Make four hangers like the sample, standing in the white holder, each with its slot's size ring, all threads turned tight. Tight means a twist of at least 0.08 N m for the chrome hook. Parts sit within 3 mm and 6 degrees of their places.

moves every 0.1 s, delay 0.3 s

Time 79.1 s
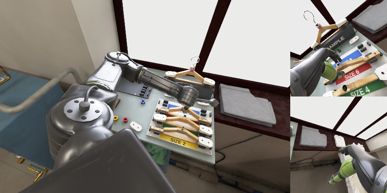C548 R630561287500600499581501558096t515488623i521606624m504606625r487607622l472604602e613546204 L554635353504600499468500405045t515483625i524424625m506423625r490459562l479461555e472571355 E554548

L464498491500504501500l500500502e468491499
L450507488500505501500r500500502e455493495
L443513487500506501500e447491491
L441517486500506501500r500501501e447488487
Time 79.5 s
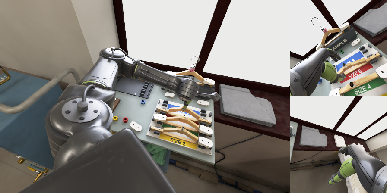C548 R630561287500600499581501558096t515488623i521606624m504606625r487607622l472604602e613546204 L548628351504600499466500406051t515486625i524421625m506420625r490459564l479461558e463567355 E554548

L442519486500506501500
L443520486500506501500
L445521486500506501500
L448521487500505501500
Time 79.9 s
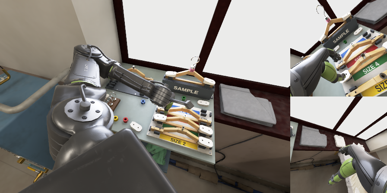C548 R630561287500600499581501558096t515488623i521606624m504606625r487607622l472604602e613546204 L523635346502600499458500409051t515486625i524421625m506420625r490459566l478461560e440561349 E554548

L453521489500505501500
L462520491500504501500
L471517493501503501500
L481514495
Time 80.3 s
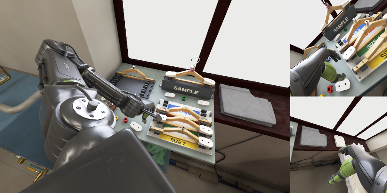C548 R630561287500600499581501558096t515488623i521606624m504606625r487607622l472604602e613546204 L500644341501600499450500413051t515486625i524421625m506420625r490460566l478461560e425553341 E554548

L489510497500501501500
L496505498
hold
hold
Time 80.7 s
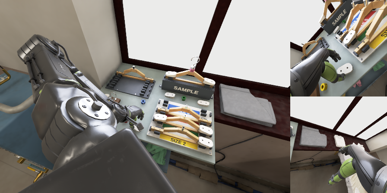C548 R630561287500600499581501558096t515488623i521606624m504606625r487607622l472604602e613546204 L488652339500600500447500415051t515486625i524421625m506420625r490460566l478461560e423551340 E554548

hold
L500507499
L500516499
L500517499
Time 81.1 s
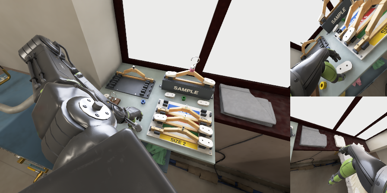C548 R630561287500600499581501558096t515488623i521606624m504606625r487607622l472604602e613546204 L488653339499600499447499415051t515486625i524421625m506420625r490460566l478461560e423552340 E554548

L501511499
L500505499
L499501499
hold
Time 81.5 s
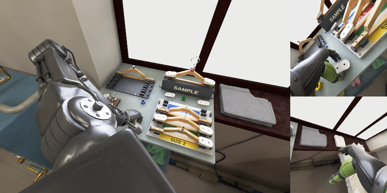C548 R630561287500600499581501558096t515488623i521606624m504606625r487607622l472604602e613546204 L488659339500600499447499415051t515486625i524421625m506420625r490460566l478461560e427556342 E554548

hold
L500500499t500494500i500506500m500506500
Lt500496500i500502500m500502500
Lt501482497i499509499m500508498r500500498l501500498
L500499498t500495500i500505500m500505500r499500500l501500500
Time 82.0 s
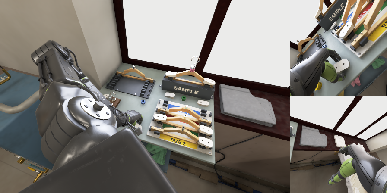C548 R630561287500600499581501558096t515488623i521606624m504606625r487607622l472604602e613546204 L488660339499600499447499415050t515486625i524421625m506421625r490460566l478461560e427557343 E554548

Lt500497500i500504500
Lt500496500m500501501r500500501
Lt502477494i499509498m500507498r500500498l500500498
Lt504463485i498517495m500515494r500500497
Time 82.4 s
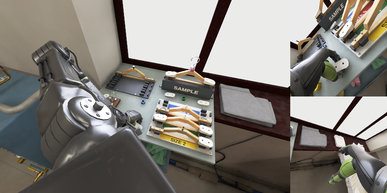C548 R630561287500600499581501558096t515488623i521606624m504606625r487607622l472604602e613546204 L488660339499600499447499415034t515476624i524427625m506428625r490460565l479461559e427557343 E554548

Li498518495m499516493r500500497l501500497
Lt504467487i498520495m499518494r500500497l501499497
L500497499t503473490i498516496m499515495r500500497
L503486499t503479493i499513497m500511496r500500497l500500498
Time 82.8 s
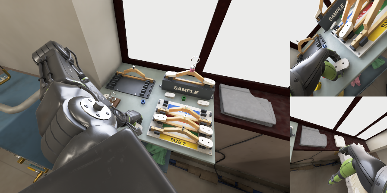C548 R630561287500600499581501558096t515488623i521606624m504606625r487607622l472604602e613546204 L488660339499600499447499415030t515473624i524428625m507428625r490460564l479461558e427557343 E554548

L509473500500499500500t502482495i499511498m500509497r500500497l500500498
L525464503500498500500t502485496i499509498m500508498l500500498
L541460505501497500500t501487496m500507498r500499497l500499498
L553462505500496500500t501488497i499507499m500506499l500499498
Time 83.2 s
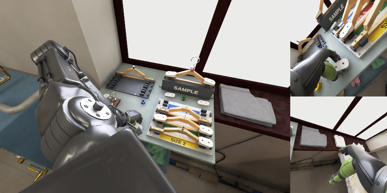C548 R630561287500600499581501558096t515488623i521606624m504606625r487607622l472604602e613546204 L489656339499600499447499415030t515474624i524428625m506429625r490460560l479460555e425554341 E554548

L558465504500496500500t501489498m500505499
L560466499500496500500t501489498i499506499r500499499l500499499e549521524
L561468496501495500500t501490498
L562471498501495500500m500504499r500498499
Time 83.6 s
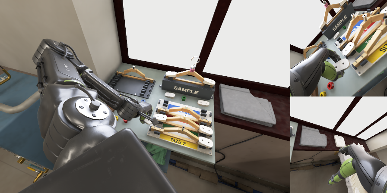C548 R631561287500600499581501558096t515488623i521606624m504606625r487607622l472604602e613546204 L508640341500600499451499413031t515475624i524428625m506429625r490459557l478459552e434559347 E554548

L563476499500495500500i500505499
L565479500500495499500t501491498
L566484501501495499500r499499500e569505501
L567492502501495499500e568504495
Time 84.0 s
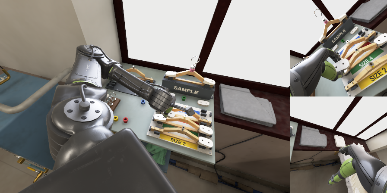C548 R630561287500600499581501558096t515488623i521606624m504606625r487607622l472604602e613546204 L535627341499600500457499410032t515475624i523428626m506429625r490458556l478458551e462566355 E554548

L565501502501495499500e564508488
L557516501501495499500e555512484
L545530501501496499500
L527538501
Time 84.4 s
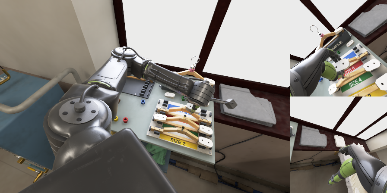C548 R630561287500600499581501558096t515488623i521606624m504606625r487607622l472604602e613545204 L564623341500600500465500406032t515475624i524428626m506429625r490457556l478458551e491569353 E554548

L511537500
L501529500
L498520500
L498509500
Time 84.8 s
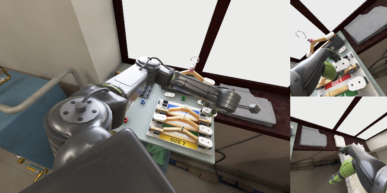C548 R630561287500600499581501558096t515488623i521606624m504606625r487607622l472604602e612545204 L581636342500600500469500405032t515475624i524428626m506429625r490457556l478458551e503576346 E554548

L499502500500500500500
hold
hold
L500502500
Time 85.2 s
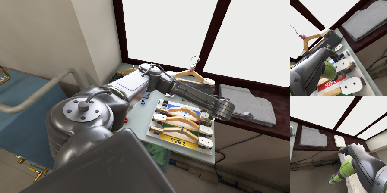C548 R630561287500600499581501558096t515488623i521606624m504606625r487607622l472604602e613545204 L582643342500600501469501405032t515475624i524428626m506429625r490457556l478458551e503579345 E554548

L500506501500501500500
L499508500
L499508500e503501498
L499508499
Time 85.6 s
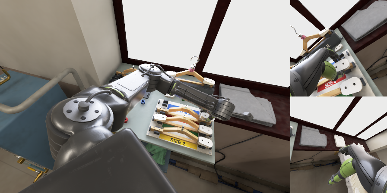C548 R630561287500600499581501558096t515488623i521606624m504606625r487607622l472604602e613545204 L582644342500600500469500405032t515475624i524428626m506429625r490457556l478458551e503580345 E554548

L500507499
L499506499
L499503499
hold
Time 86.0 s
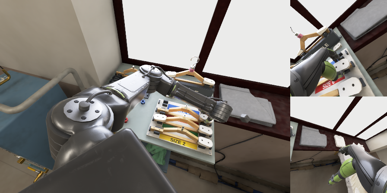C548 R630561287500600499581501558096t515488623i521606624m504606625r487607622l472604602e613546204 L582648342500600500468500405032t515475624i524428626m506429625r490457556l478458551e503581344 E554548

hold
hold
Lt501495499i500502499m500502499
Lt501500500i500501500m500501500
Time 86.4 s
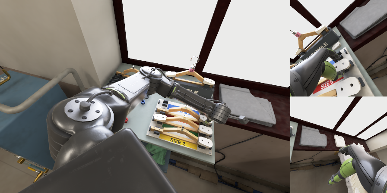C548 R630561287500600499581501558096t515488623i521606624m504606625r487607622l472604602e613546204 L582650342500600500468500405032t515475624i524428626m506429625r490457556l478458551e503581344 E554548

Lt500502500i500498500m500498500
L499497499t500504500i500496500m500496500
L499486499m500496500
L497474502t500503500i500499500m500498500r500501502l500501501
L487468512r500502503l501502503
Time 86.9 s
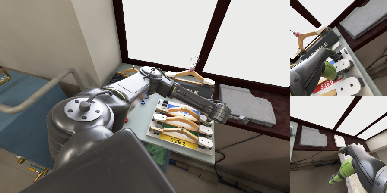C548 R630561287500600499581501558096t515488623i521606624m504606625r487607622l472604602e613546204 L582650342500600500468500405035t516477624i524427626m506427625r490457556l478458551e503581344 E554548

L475468523r500502506l501503504e474480517
L465471533r500500504l501501505e461479519
L458476539r500500503e453481517
L455480543r500500502l500500503e449483513
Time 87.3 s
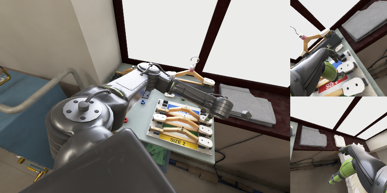C548 R630561287500600499581501558096t515488623i521606624m504606625r487607622l472604602e612546204 L578639346500600501468501405041t515480624i524425625m507425625r490458559l478460553e496575350 E554548

L454483544r500500502e449485508
L454486543r500500502l500500502e449484504
L454487543r500500502
L454489543
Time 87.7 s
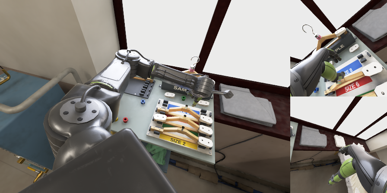C548 R630561287500600499581501558096t515488623i521606624m504606625r487607622l472604602e613545204 L561629364500600500468500405041t515480624i524425625m507425625r490459563l478461558e475567355 E554548

L454490544r500501501
L454491544500500500500
L455493543r500501501
L455494543500500500500
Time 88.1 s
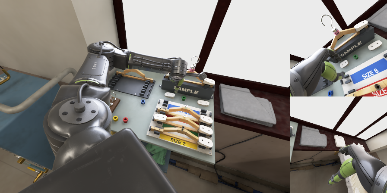C548 R630561287500600499581501558096t515488623i521606624m504606625r487607622l472604602e613545204 L541624384500600500468500405041t515480624i524425625m507425625r490459565l478461559e454561354 E554548

L454494543
L454495543
L454496543500501500500
L453498544
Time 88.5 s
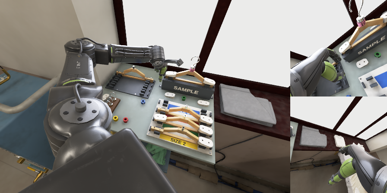C548 R630561287500600499581501558096t515488623i521606624m504606625r487607622l472604602e613546203 L521622404501600499468500405041t515480624i524425625m507425625r490460566l478461559e442558350 E554548

L453500544
L457502541
L461503537
L467506530e516504508
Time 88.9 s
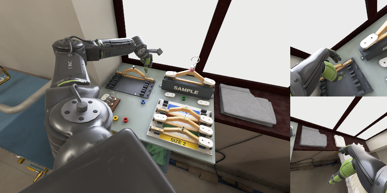C548 R630561287500600499581501558096t515488623i521606624m504606625r487607622l472604602e613546203 L501621424501600499467499406041t515480624i524425625m507425625r490460566l478461559e438557349 E554548

L475508523
L484507515
L490509506
L496504501
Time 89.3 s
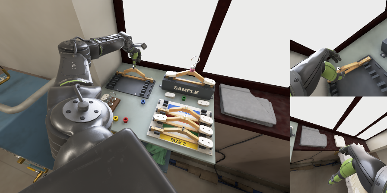C548 R630561287500600499581501558096t515488623i521606624m504606625r487607622l472604602e613546203 L485624440501600499467499406041t515480624i524425625m507425625r490460566l478461559e444559351 E554548

L499500499
hold
hold
hold
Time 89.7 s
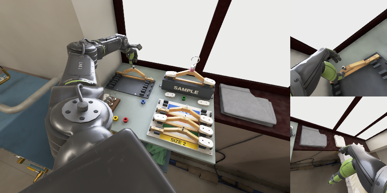C548 R630561286500600499581501558096t515488623i521606624m504606625r487607622l472604602e613545203 L482627444501600500467500406041t515480624i524425625m507425625r490460566l478461559e446561352 E554548

hold
hold
L501498497
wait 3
L500506498t500495500i500505500m500505500
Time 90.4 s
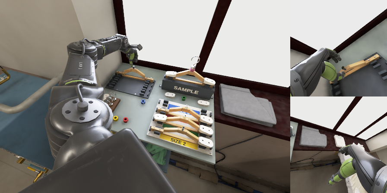C548 R630561287500600499581501558096t515488623i521606624m504606625r487607622l472604602e613545203 L482627443501600500467500406041t515480624i524425625m507425625r490460566l478461559e446560352 E554548

L500516498
L500521498i500505500m500505500
L500521499t499496500i500505500m500505500
L500517499t499496500i500505500m500505500
L500511498t500496500i500505500m500505500
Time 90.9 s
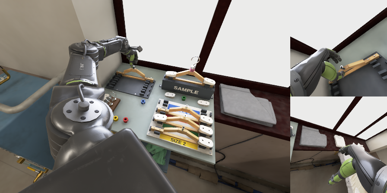C548 R630561287500600499581501558096t515488623i521606624m504606625r487607622l472604602e613545203 L482632443501600500467500406032t516476624i524429625m506429625r490460566l478461559e449563352 E554548

L499504498t500496500i500505500m500505500
Lt500496500i500505500m500505500
L500498497t500496500i500506500m500505500
Lt500496500i500506500m500505500
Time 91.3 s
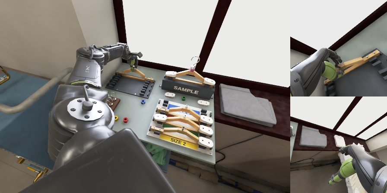C548 R630561287500600499581501558096t515488623i521606624m504606625r487607622l472604602e613545203 L482640443501600500467500406022t515472624i524435625m506435625r490460566l478461559e451566352 E554548

Lt500496500m500505500
Lt500499499i499502499m500501499
Lt501484495i498508497m499506497r500500498l501500499
Lt503471488i497514494m499512493r500500497l501500497
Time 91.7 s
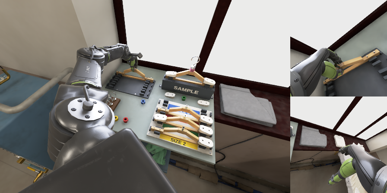C548 R630561287500600499581501558096t515488623i521606624m504606625r487607622l472604602e613545203 L482640443501600500467500406012t515468625i524442626m507441626r490460566l478461559e451566352 E554548

Lt504468486i497515494m499514493r500500497
Li497516494m499514493r500500497l501500497
Lt504472488r500500497
Lt503473489i498515494m499513494r500500497l501499498
